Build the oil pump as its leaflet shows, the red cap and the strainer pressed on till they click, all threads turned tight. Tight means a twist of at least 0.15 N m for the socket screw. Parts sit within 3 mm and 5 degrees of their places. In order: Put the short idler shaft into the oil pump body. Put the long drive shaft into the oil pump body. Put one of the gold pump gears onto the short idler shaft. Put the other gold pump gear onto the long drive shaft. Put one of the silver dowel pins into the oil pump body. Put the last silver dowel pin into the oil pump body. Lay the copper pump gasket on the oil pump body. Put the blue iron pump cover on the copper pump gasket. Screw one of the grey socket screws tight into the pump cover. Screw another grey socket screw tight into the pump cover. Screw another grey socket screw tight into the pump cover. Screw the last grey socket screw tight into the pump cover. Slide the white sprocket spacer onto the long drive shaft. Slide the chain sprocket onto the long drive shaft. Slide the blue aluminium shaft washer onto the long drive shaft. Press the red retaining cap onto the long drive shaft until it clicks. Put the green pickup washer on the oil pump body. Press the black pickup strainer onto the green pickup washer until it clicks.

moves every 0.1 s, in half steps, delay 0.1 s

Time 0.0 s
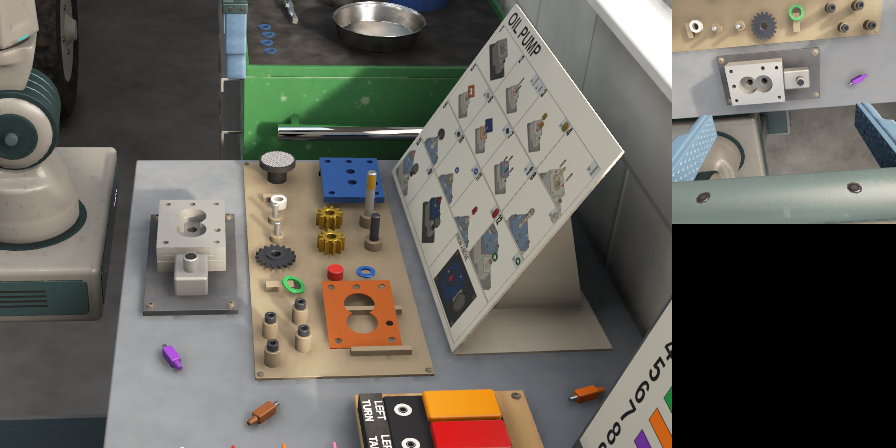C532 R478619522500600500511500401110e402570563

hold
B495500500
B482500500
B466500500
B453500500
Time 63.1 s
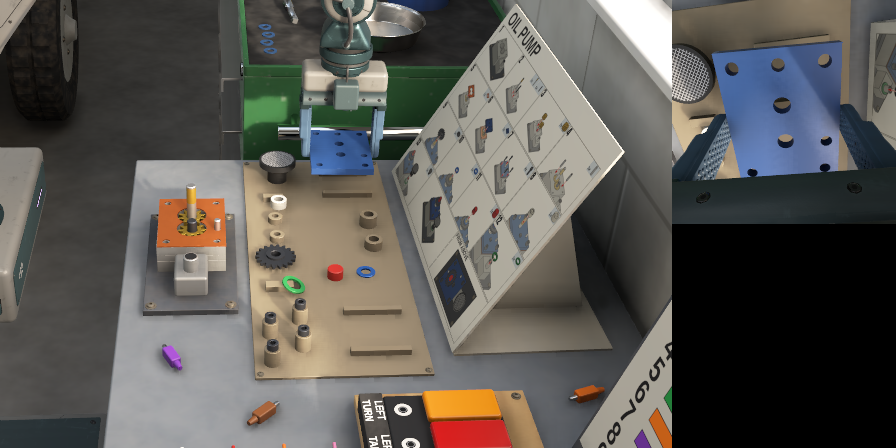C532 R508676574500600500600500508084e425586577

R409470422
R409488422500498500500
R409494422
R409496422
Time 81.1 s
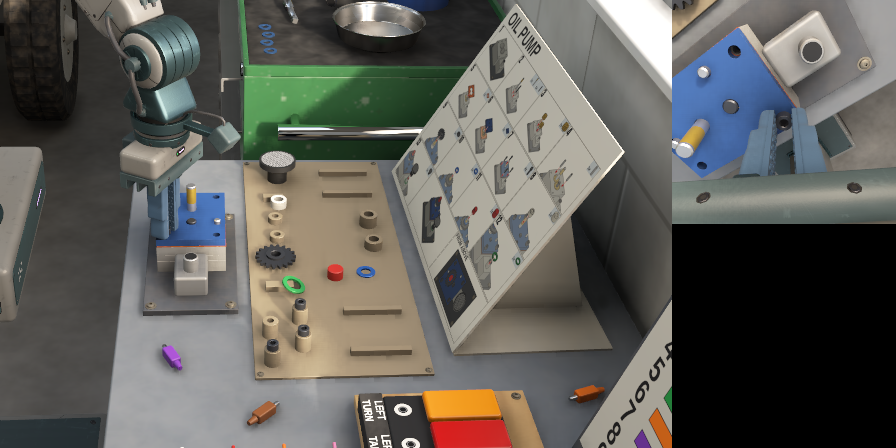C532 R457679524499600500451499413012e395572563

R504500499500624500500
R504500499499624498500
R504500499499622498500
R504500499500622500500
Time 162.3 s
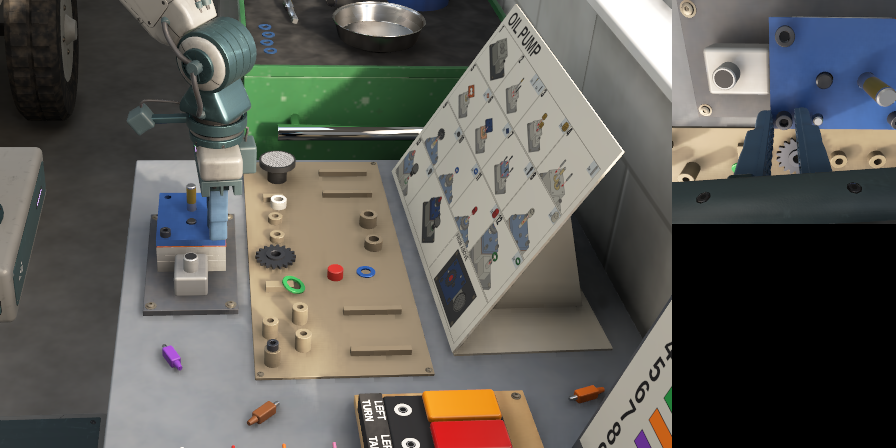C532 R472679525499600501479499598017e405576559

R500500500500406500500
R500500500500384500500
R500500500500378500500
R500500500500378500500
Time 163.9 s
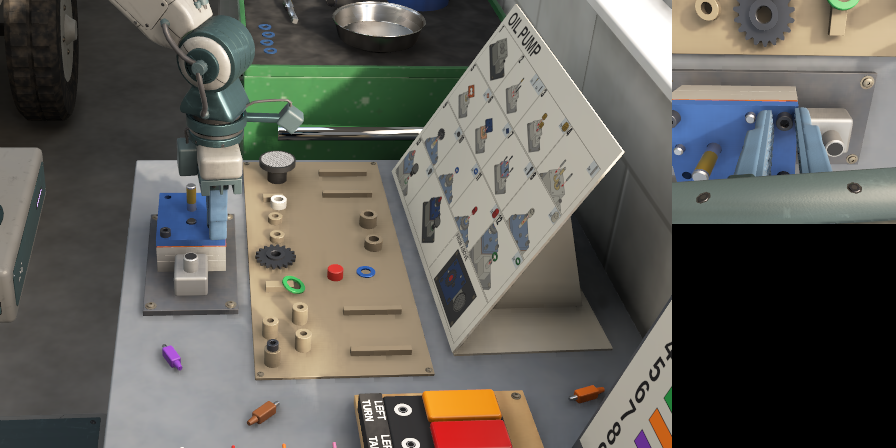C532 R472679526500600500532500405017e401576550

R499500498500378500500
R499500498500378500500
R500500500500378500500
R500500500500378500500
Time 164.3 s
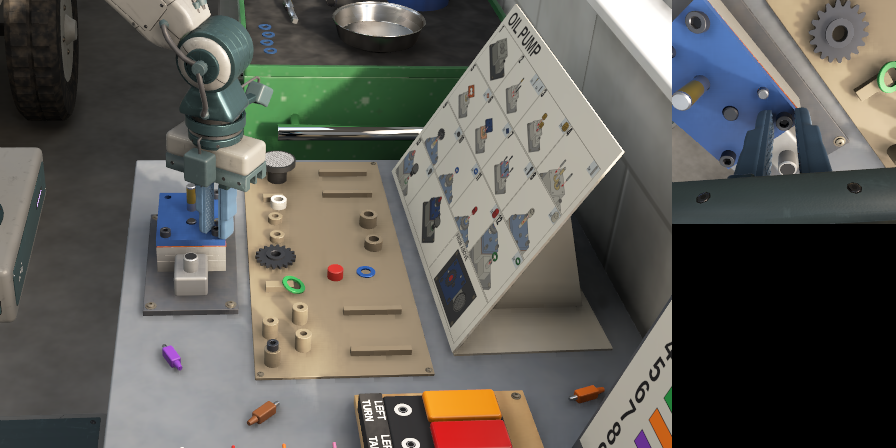C532 R472679525500600500594500466017e400576548

R500500500500378500500
R502500499500378500500
R500500500500386500500
R500500500500428500500
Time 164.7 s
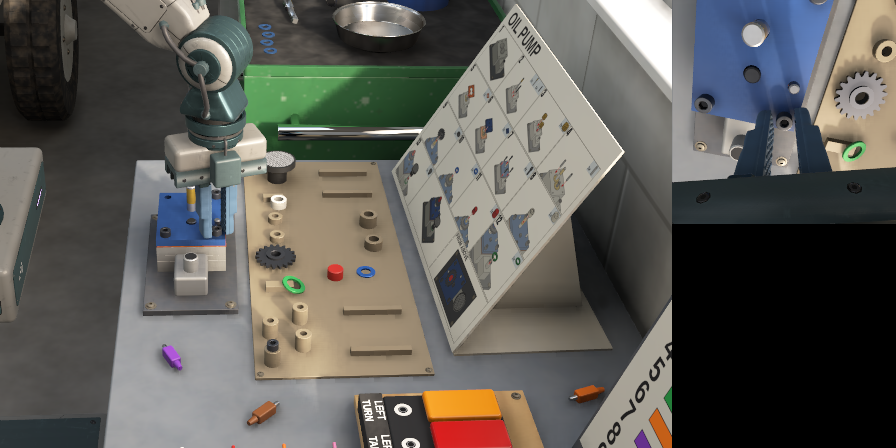C532 R472679525500600500585500552017e399576545

R500500500500472500483
hold
hold
hold
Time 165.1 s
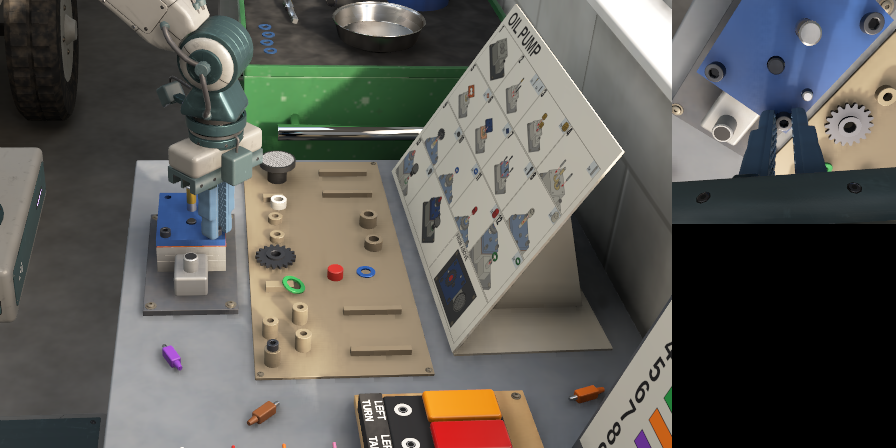C532 R472679525500600500564500577012e399576544

R500500500500508500500
R500500500500550500500
R500500500500596500500
R500500500500618500500
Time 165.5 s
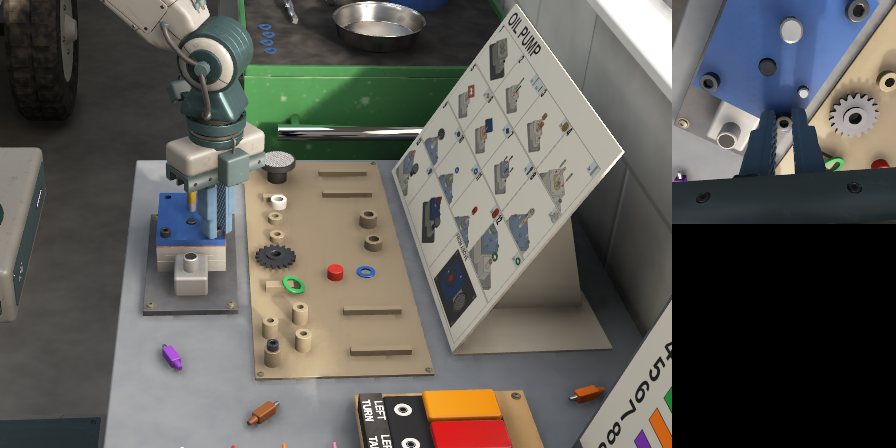C532 R472679525500600500581500559012e399576545

R500500500500622500500
R500500500500622500500
R500500500500622500500
R500500500500622500500
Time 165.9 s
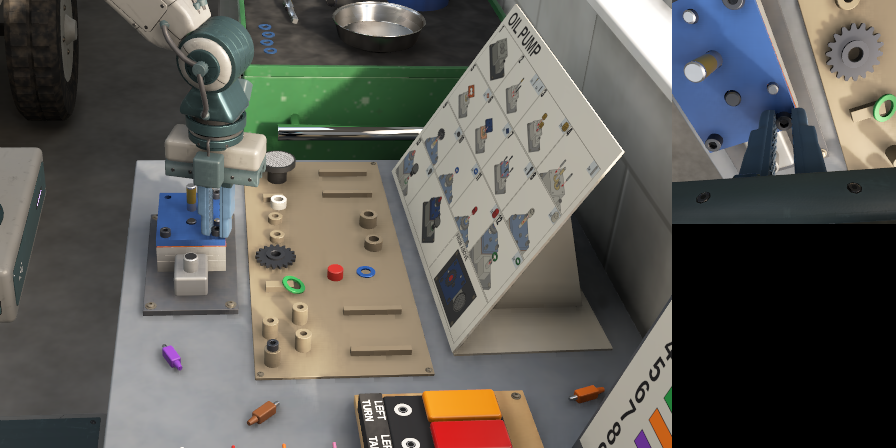C532 R472679525500600500597501474012e400576548

R500500500500622500500
R501500502500622500500
R501500502500622500500e502498506
R501500502498622501500
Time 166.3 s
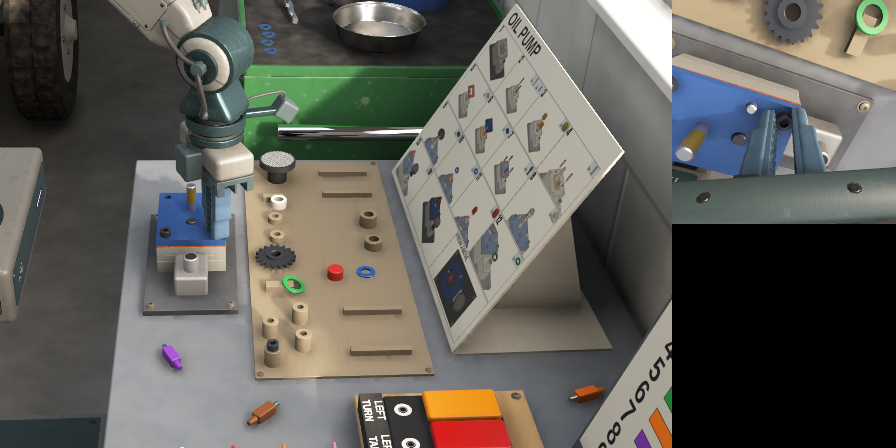C532 R472680525500600500540500408012e401576550

R501500502500622500500
R501500502500622500500
R501500502500622500500
R503500501500624500500
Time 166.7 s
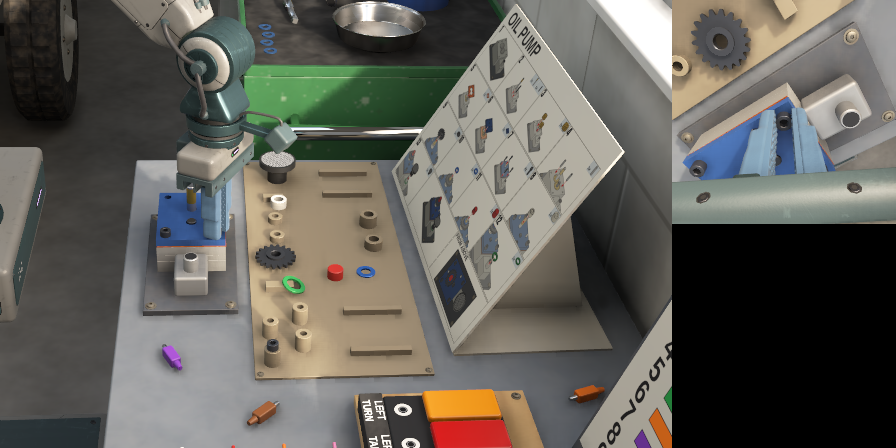C532 R472680525499600500454499411012e402575552

R503500501500624500500
R502500499500622500500
R502500499499622498500
R502500499499622498500
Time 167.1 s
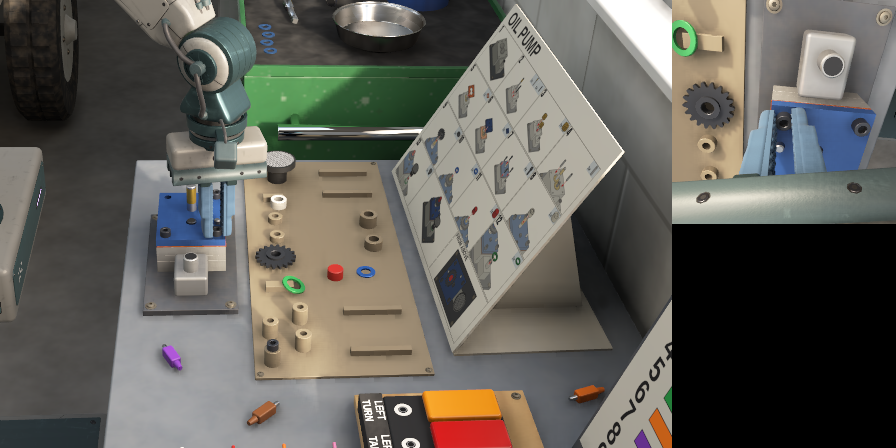C532 R472680525499600500402499481012e403575555

R502500499500622500500
R502500499500622500500
R502500499500622500500
R502500499500622500500
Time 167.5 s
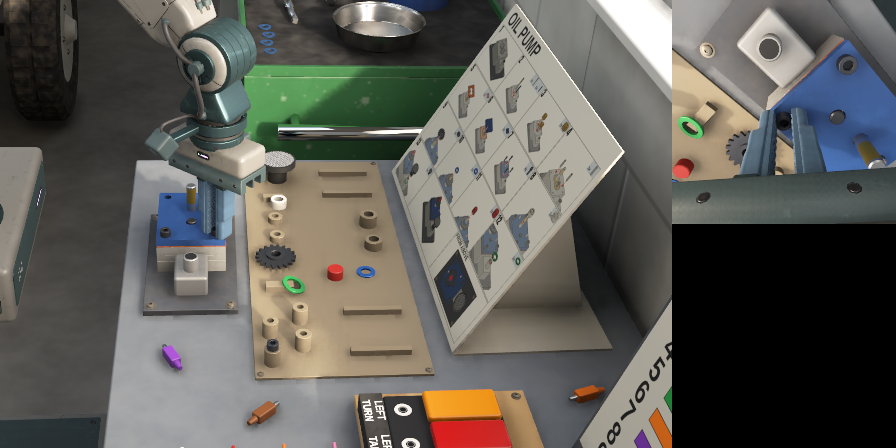C532 R472680525499600500424499565012e404576557

R502500499498614501500
R502500499498574501500
hold
R502500499499504498500
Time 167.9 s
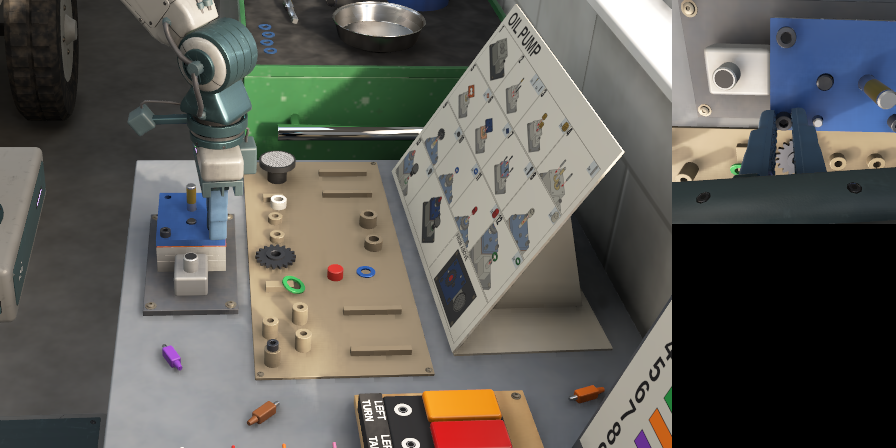C532 R472680525499600500480499598012e406576560

hold
hold
R502500499500498500510
R502500499500498500505
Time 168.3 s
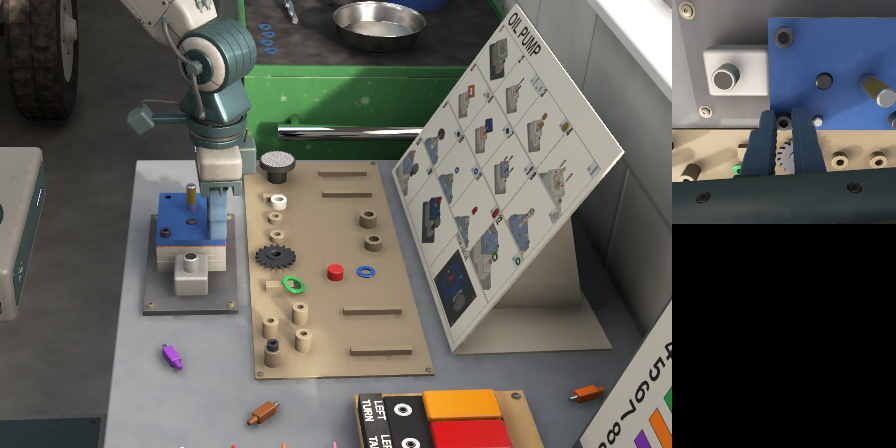C532 R472680525499600500480500598016e406576560

R499500498500490500500
R497500499500450500500
R500500500500406500500
R501500502500382500500
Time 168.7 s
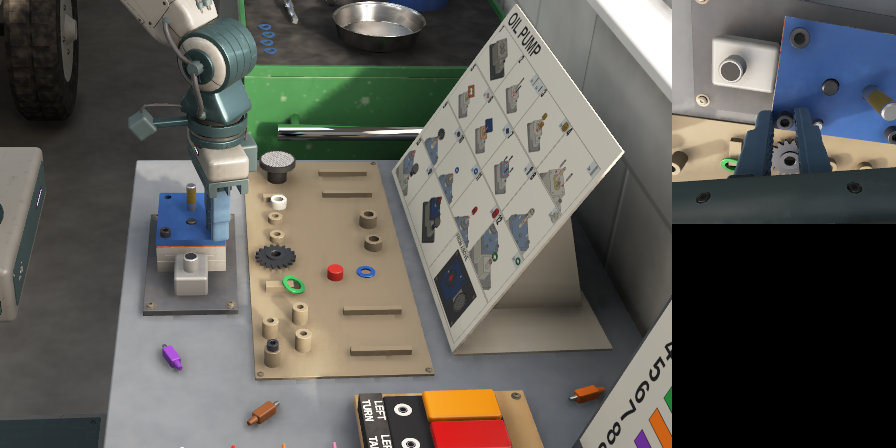C532 R472680525499600500457499590017e405576559

R500500500500378500500e491498482
R498500501500378500500
R500500500502378499500
R501500502502378499500
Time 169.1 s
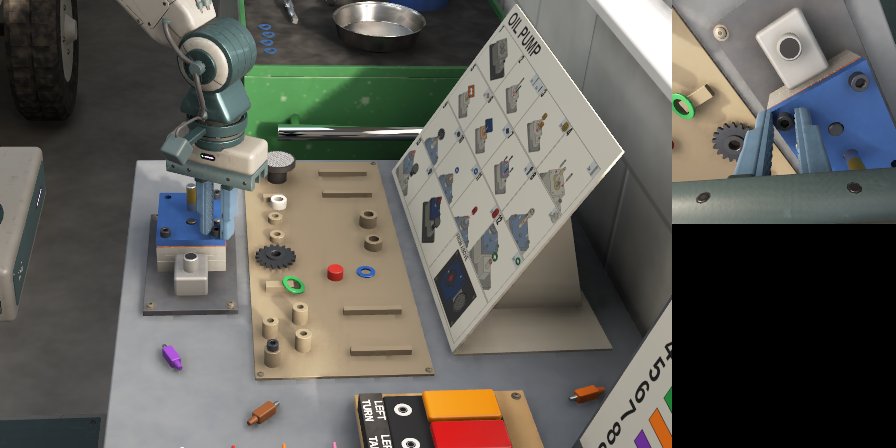C532 R472680525499600500403499523017e404575556

R500500500500378500500
R498500501500378500500
R500500500500378500500
R500500500500378500500
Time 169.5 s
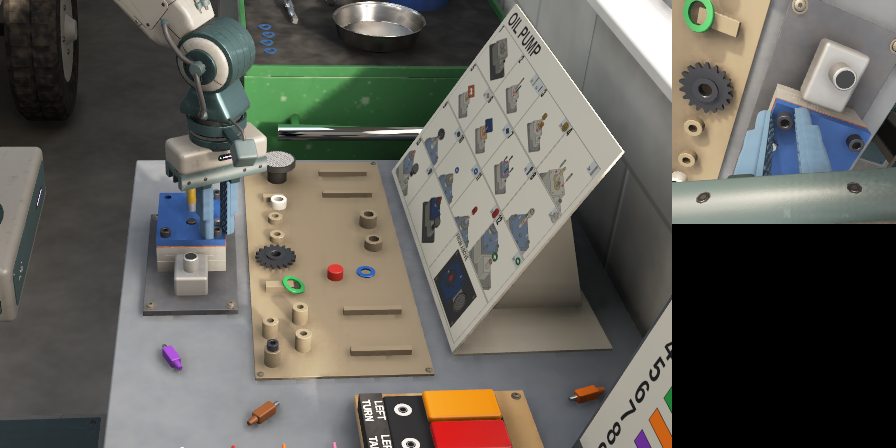C532 R472680526499600500421500439017e403575554

R500500500500378500500
R498498501500378500500
R500498500500378500500
R500500500500376500500
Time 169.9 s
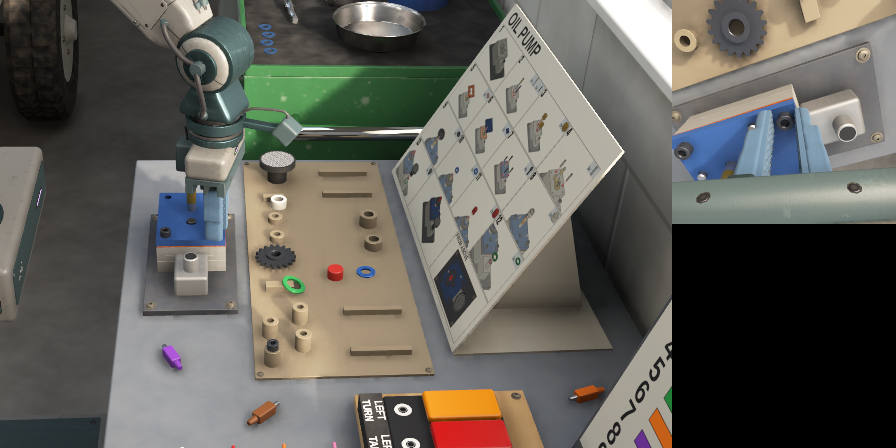C532 R472680526500600500498500400017e402575552

R499500498500376500500
R499500498500378500500
R500500500500378500500
R500500500500378500500e493502481
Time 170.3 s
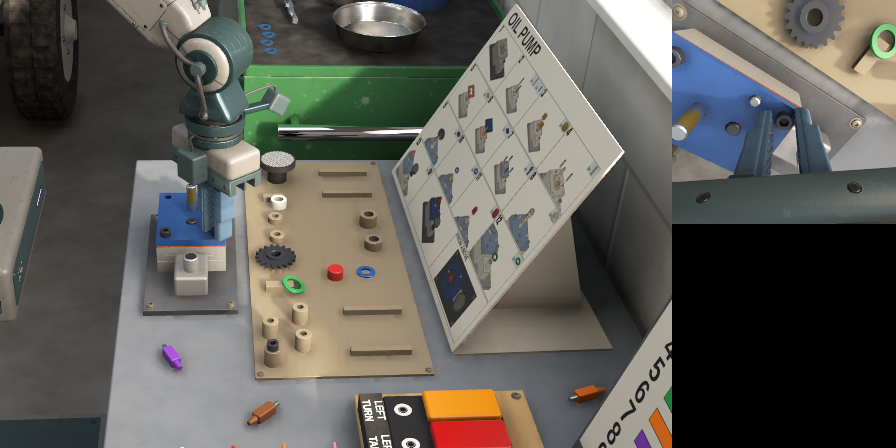C532 R472680525500600500577500437017e401575550

R500500500500378500500
R499500498500378500500
R500500500500378500500
R500500500500378500500
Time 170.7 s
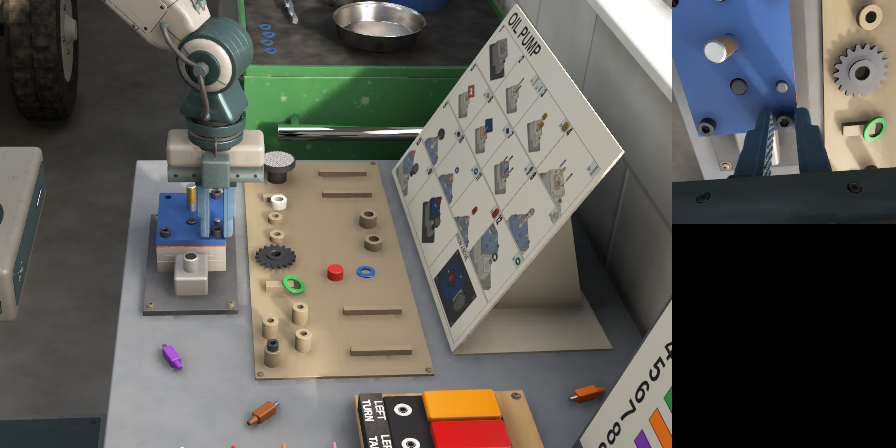C532 R472680525500600500598500521017e400576546

R500500500500386500500
R500500500500428500500
R500500500500472500483
hold
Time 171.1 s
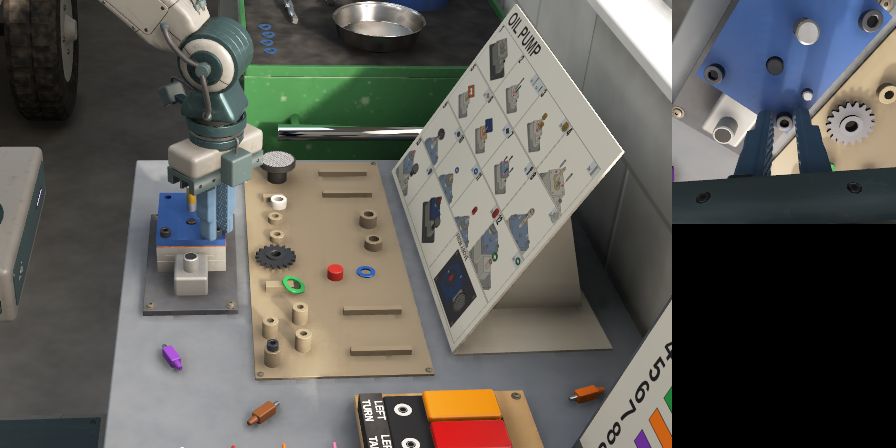C532 R472680525499600500565500576017e399576544

hold
hold
R499500498500510500500
R499500498500550500500
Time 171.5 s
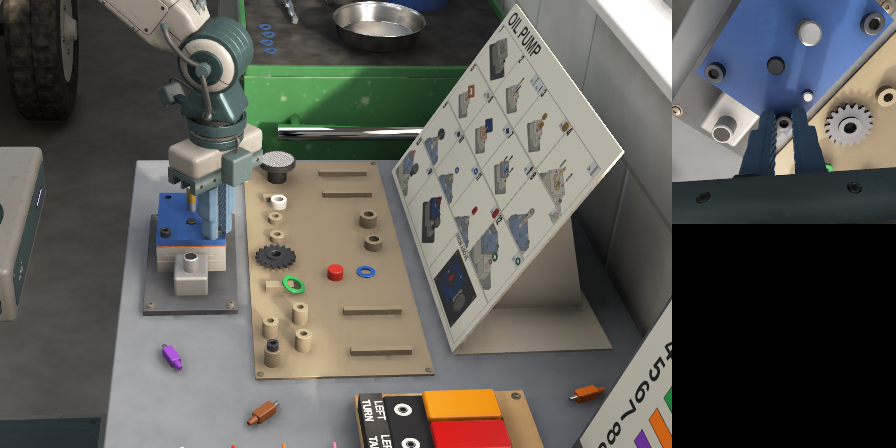C532 R472680526499600500565500576012e399576543

R499500498500594500500
R500500500500618500500
R500500500500624500500
R500500500500622500500
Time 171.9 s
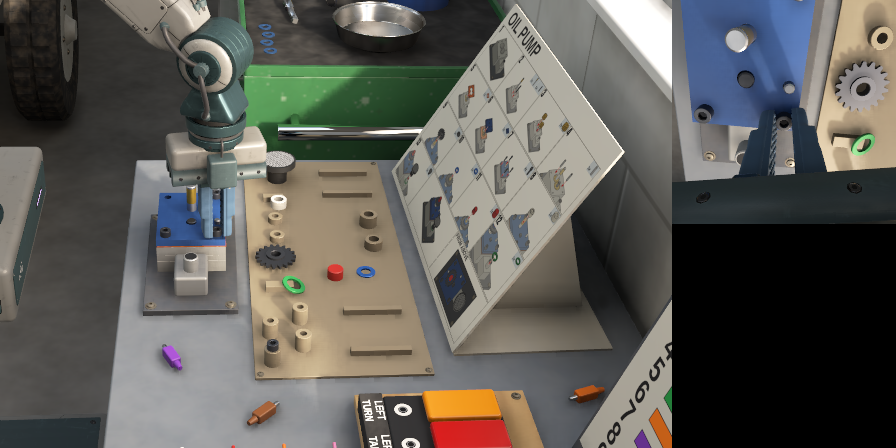C532 R472680525500600501598500519012e400576546

R500500500500622500500
R500500500498622501500
R500500500498622501500
R500500500500622500500
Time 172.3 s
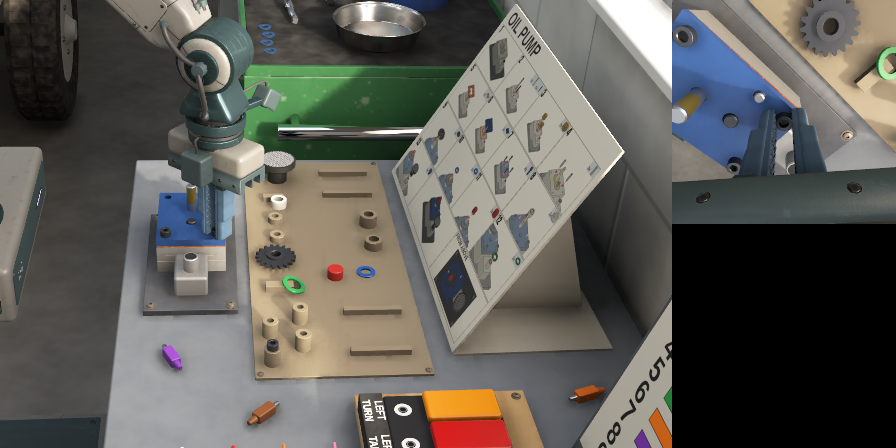C532 R472680525500600500576500435012e401575549

R500500500500622500500
R501500502500622500500
R501500502500622500500
R501500502500622500500
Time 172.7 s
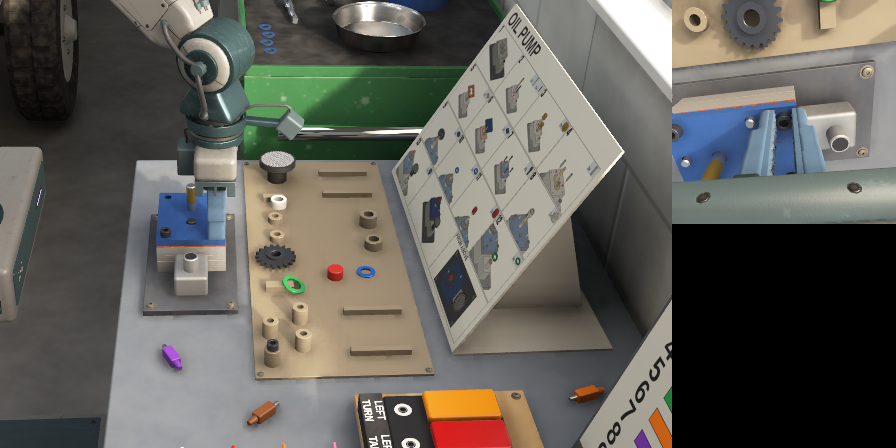C532 R472680525499600500497500400012e402575552

R501500502500624500500
R500500500500624500500e501500504
R502500499500622500500
R502500499500622500500
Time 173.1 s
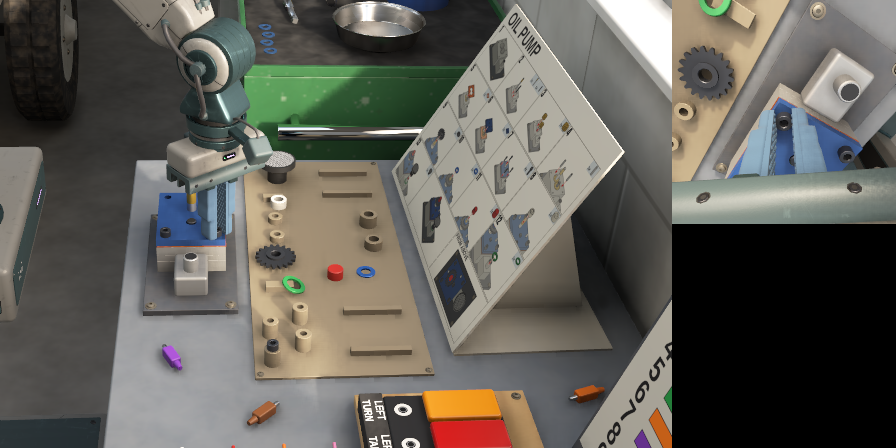C532 R472680525499600500420499441012e403575554

R502500499498622501500
R503500501498622501500
R503500501499622498500
R502500499499624498500
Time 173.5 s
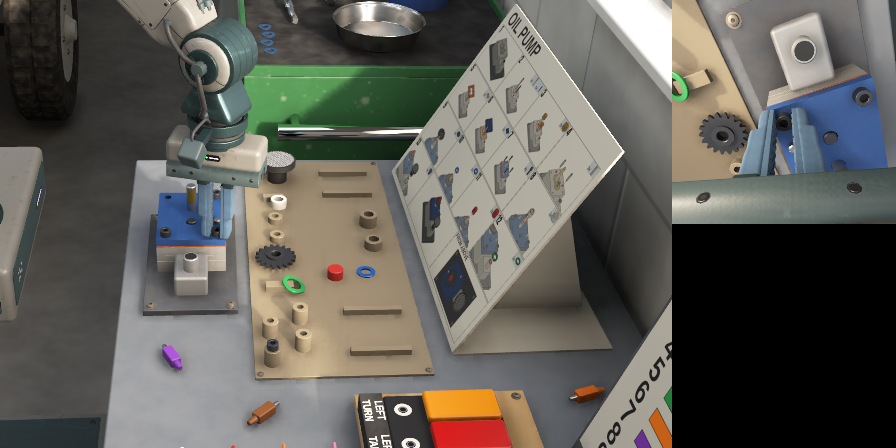C532 R472680525498600500403498525012e404576556

R502500499499624498500
R502500499499624498500
R502500499499614498500
R499500498500574500500
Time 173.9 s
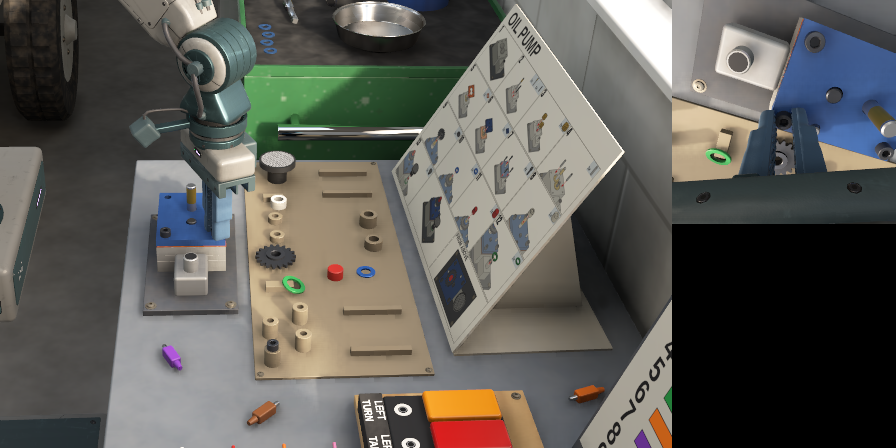C532 R472680525499600500459500591012e405576558

hold
hold
hold
R499500498500500500510
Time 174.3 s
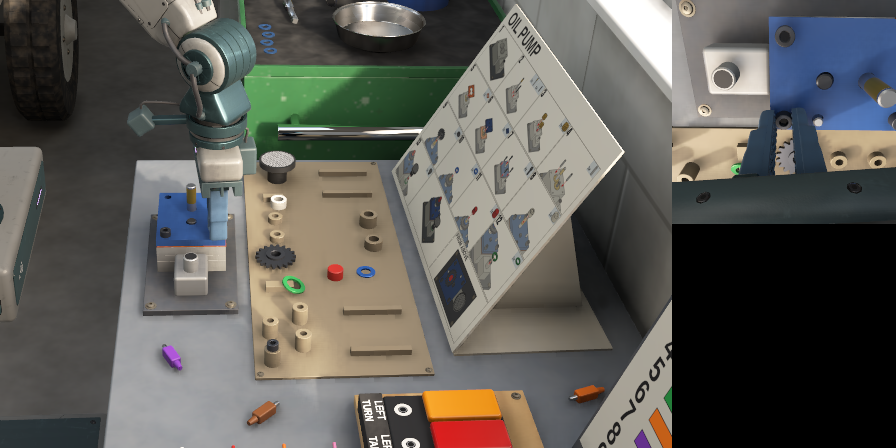C532 R472680525499600500479499598012e405576559

R499500498500500500505
hold
hold
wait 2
R500486500
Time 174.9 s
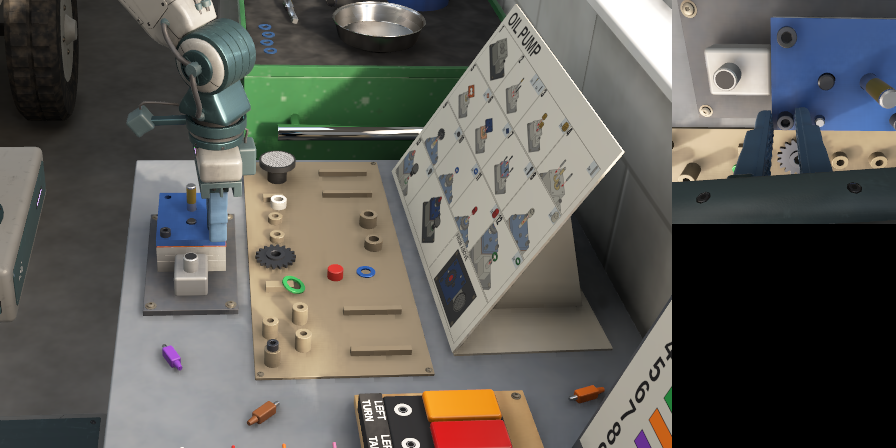C532 R472680525499600500479499598017e405576559

R500474500
R500476500
R503486497500494500503
R507494485500472500500
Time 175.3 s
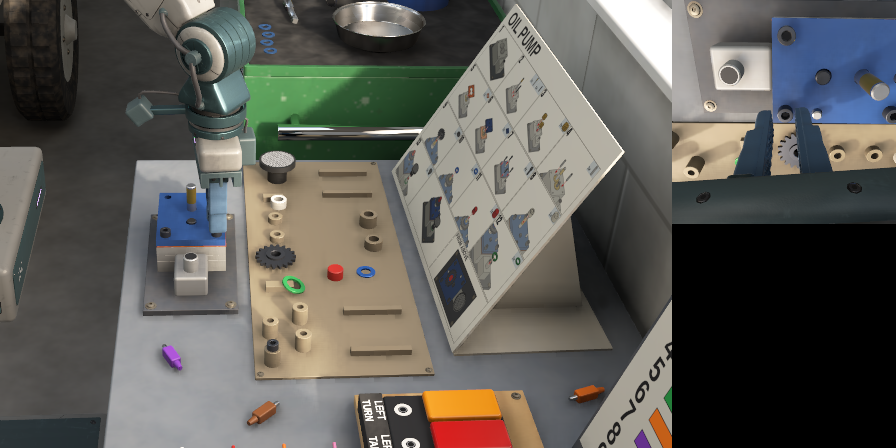C532 R472676525499600500479499598017e404575559

R513498470500448500503
R518502455500424500500
R524502447500408500504
R526500442500400500500
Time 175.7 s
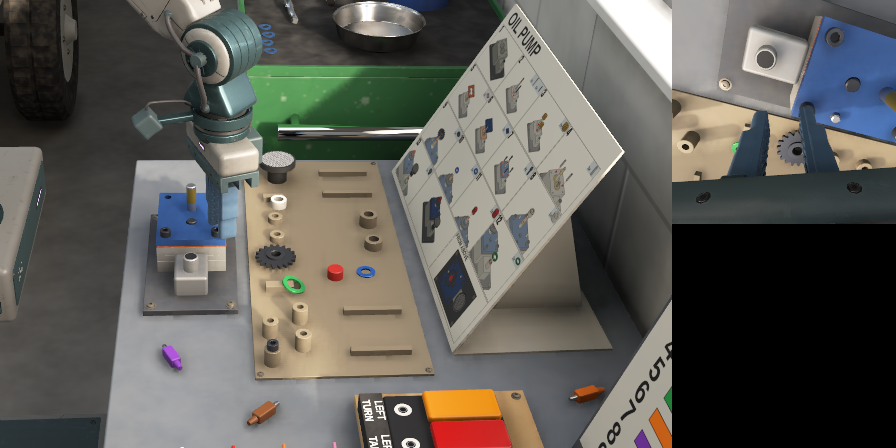C532 R475675519499600500447499585023e407576557

R526500442500396500503
R526500442500396500500e521520452
R526500442500396500504
R525500440500396500500
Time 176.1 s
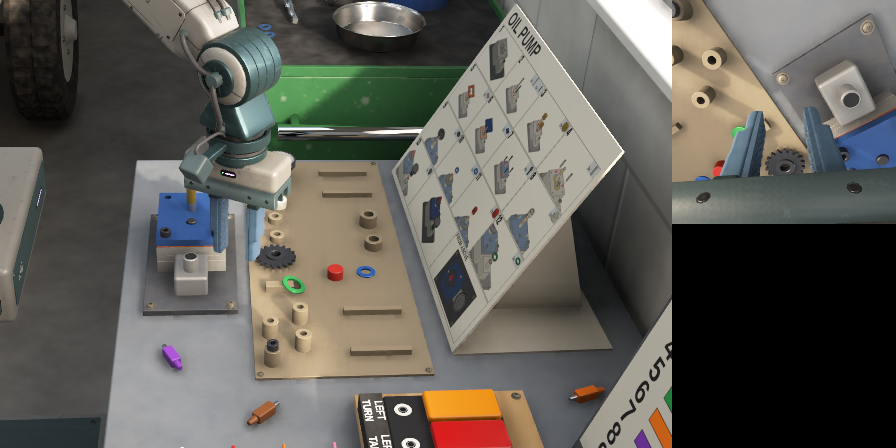C532 R481676507499600500404499526030e413580548

R526500442500396500500
R526500442500396500500
R524500441500398500500
R524500443502398499500
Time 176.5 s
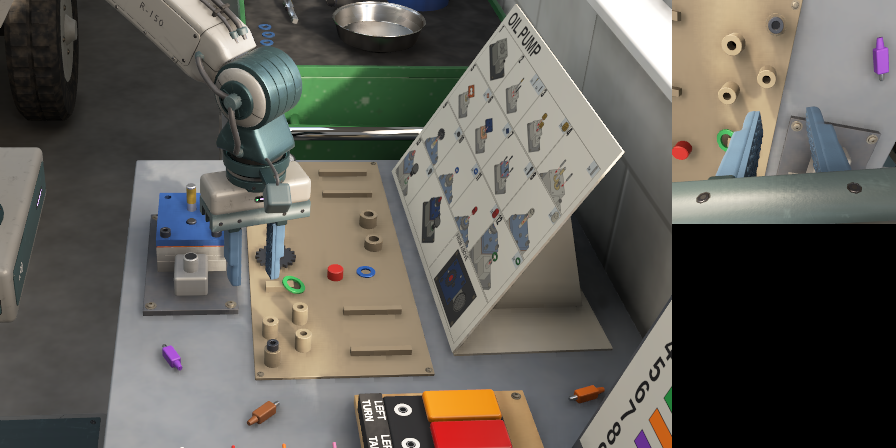C532 R486676495499600500412499452034e417586538

R524502443502402499500
R519508453499420498500
R514516467499442498500
R507522485500468500500
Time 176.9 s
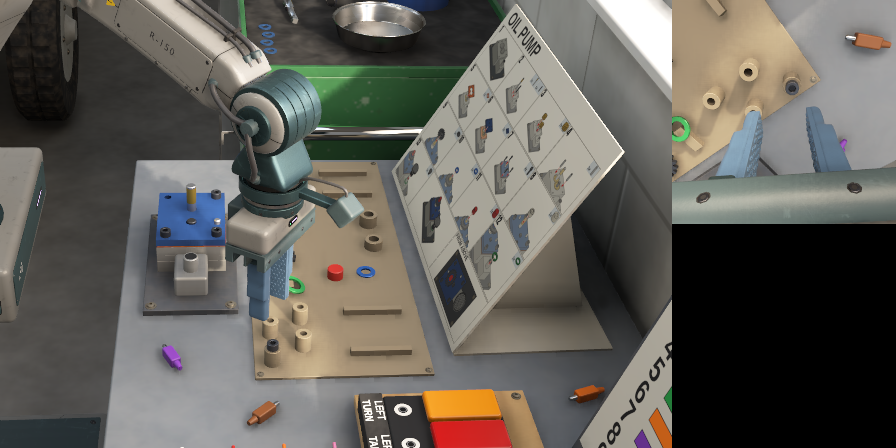C532 R491676483499600501462500408034e420592528

R502528493500488500500
R502518499
hold
hold
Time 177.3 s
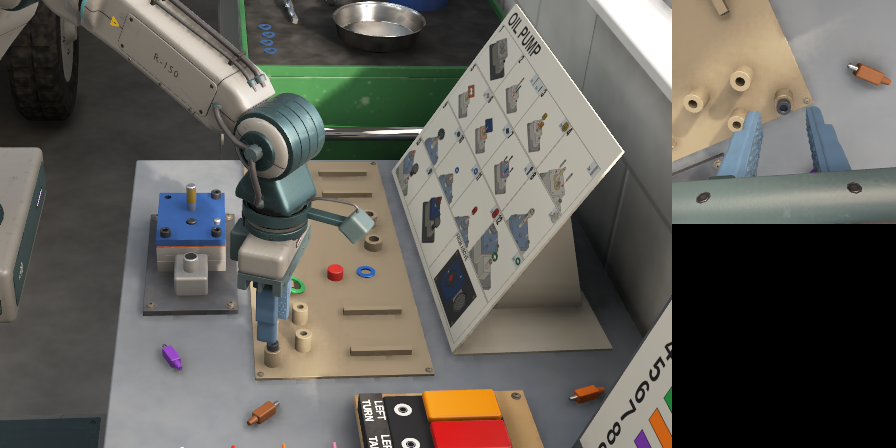C532 R492681481499600501476500403034e422594525

hold
R498510501
R498520501500500500487
R500526500
R502526499
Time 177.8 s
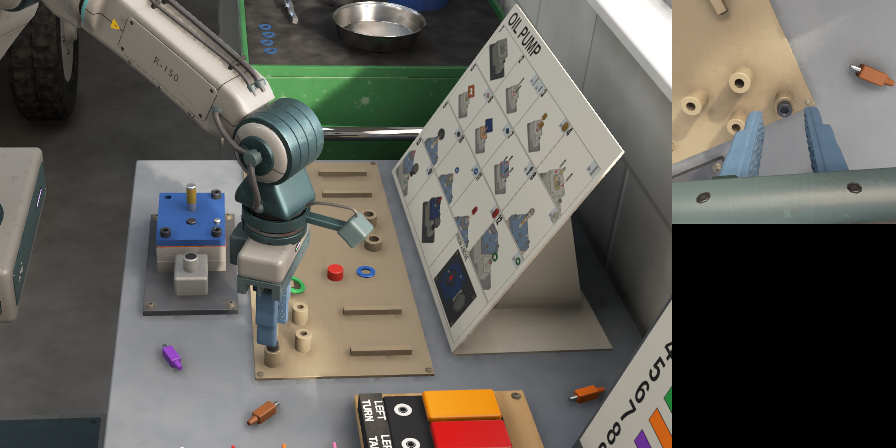C532 R492683481499600501476500403021e422595525

R500520500
R500514500
hold
hold
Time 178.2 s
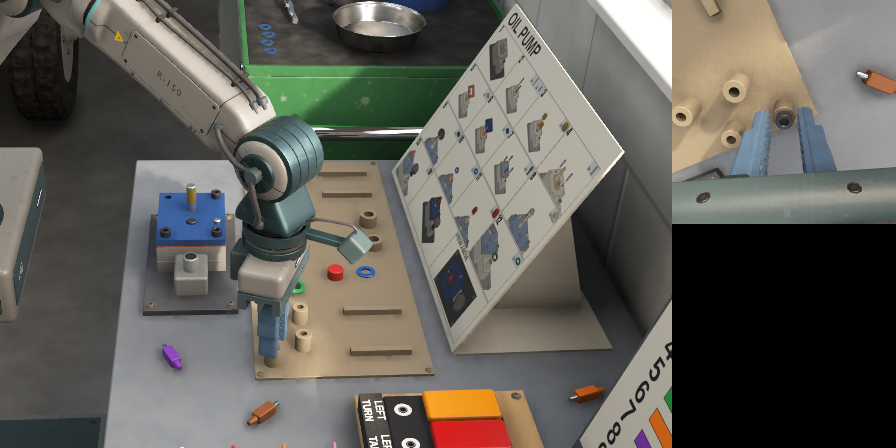C532 R492687481499600500476500403021e423596524

R500500500500500500479
hold
hold
hold
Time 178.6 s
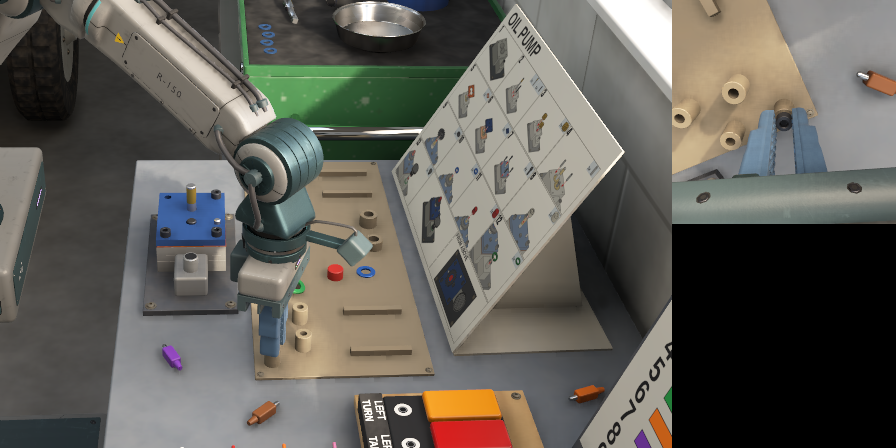C532 R492688481499600500476500403012e423596524

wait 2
R501482502
R501460502
R499432503500498500500
R495418504500494500500
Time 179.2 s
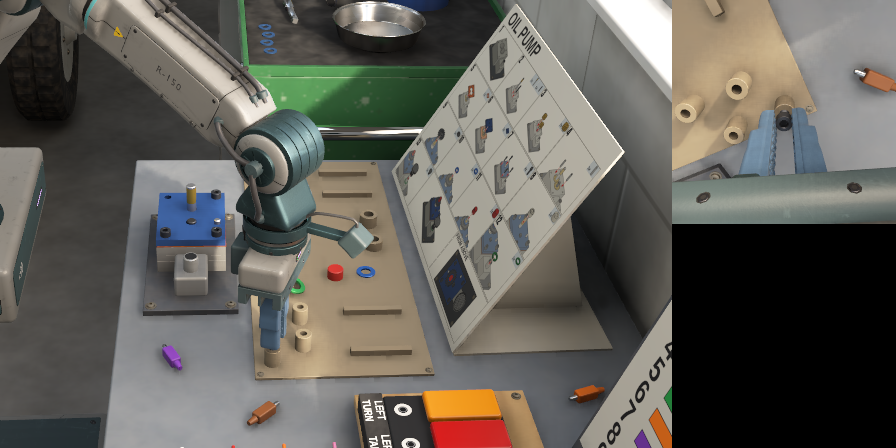C532 R493684481500600500476500403012e422595525

R488428519500478500500
R479450537500456500500
R466476559500428500500e451460524
R455492575500408500500e440456530
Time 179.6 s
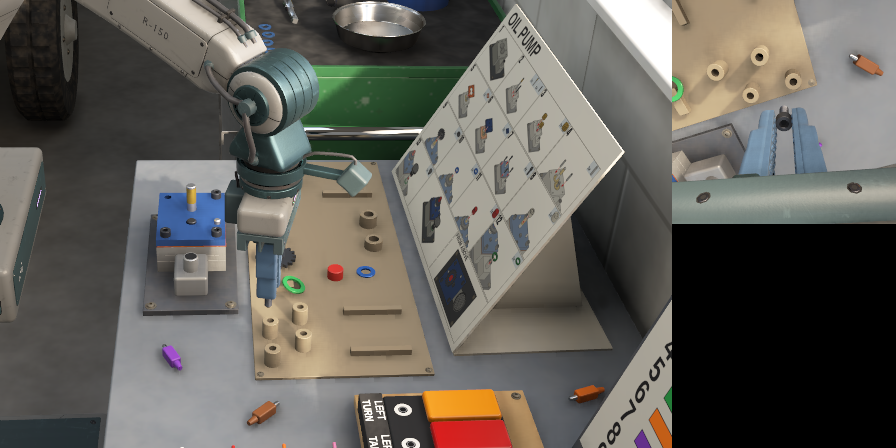C532 R490670485500600500493500400012e417589529

R450498586500398500500e441456536
R450498588501396502500e444460539
R450500588501394502500e445466543
R450500588500394500500e446470547
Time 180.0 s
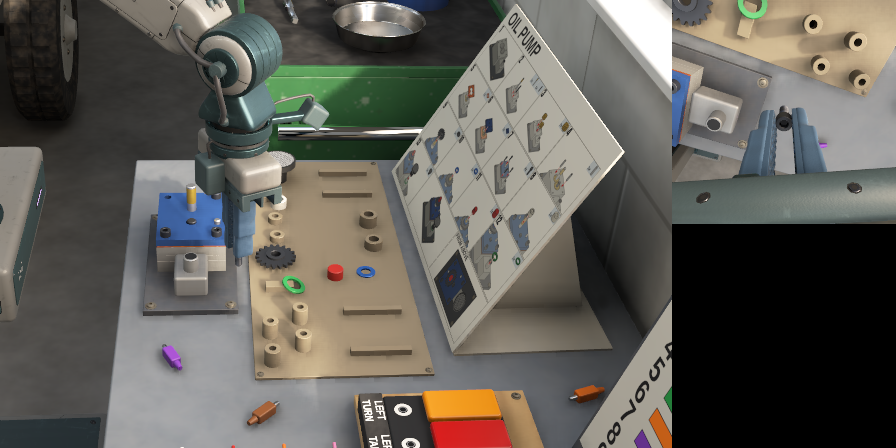C532 R480668502500600500560500420012e404580536

R450500588500394500500
R450498588501394502500
R450500588501394502500
R450500588500394500500
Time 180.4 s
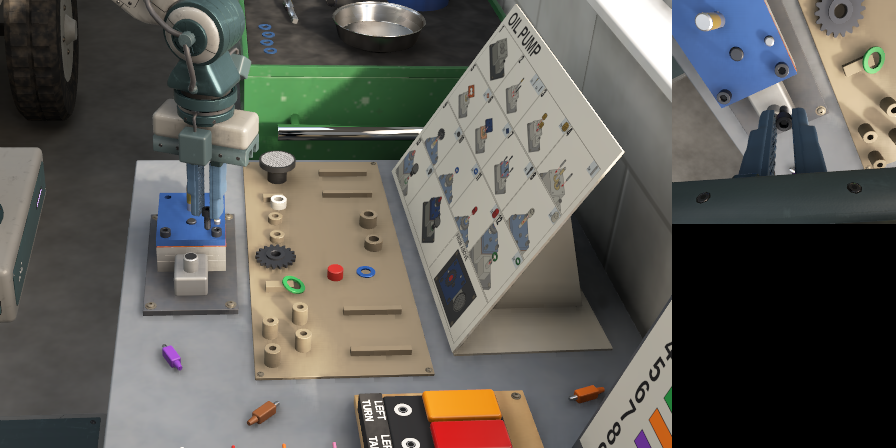C532 R469668521500600500599500485012e393574547

R450498588502396499500
R453500584503400501500
R463504570501416502500
R473510550500436500500
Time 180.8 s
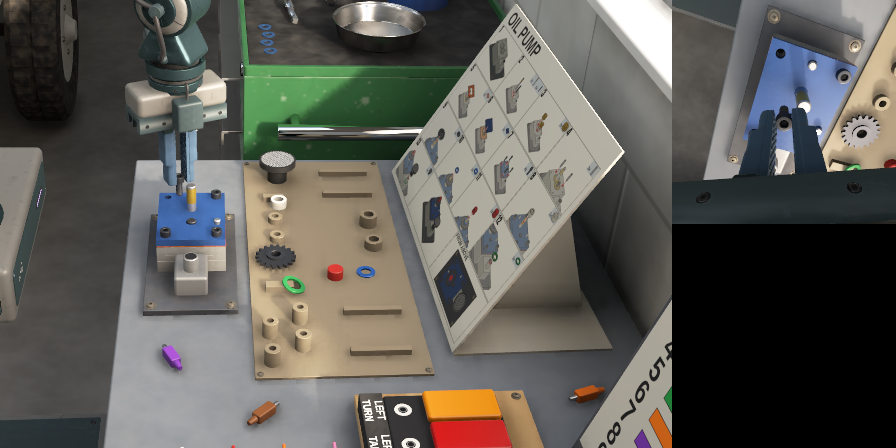C532 R458668539500600500582500557012e383570561

R484518527502464499500
R493524511
R501518502501498502500
hold
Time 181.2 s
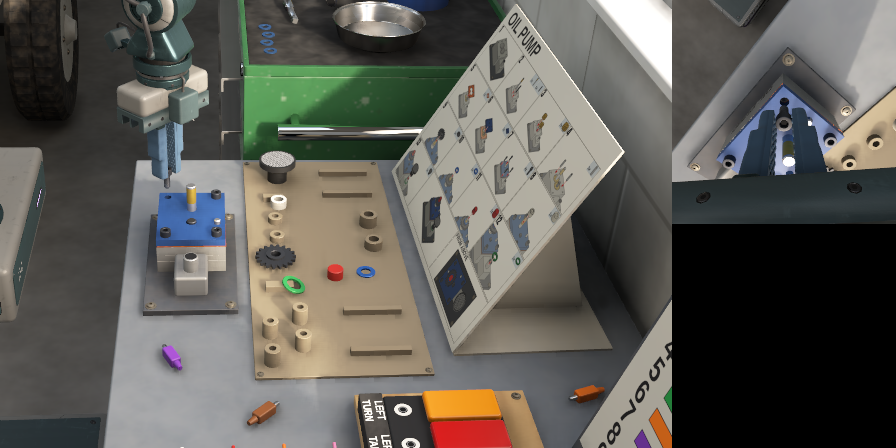C532 R454672546500600500561500579012e380570566

hold
hold
R500506500
R498512501
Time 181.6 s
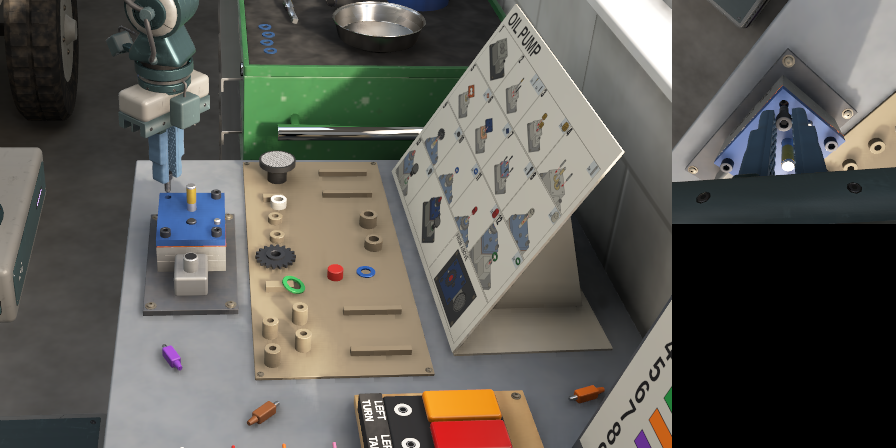C532 R454673546499600500561500579012e381570565

R498514501
R500510500
R500510500
R500512500
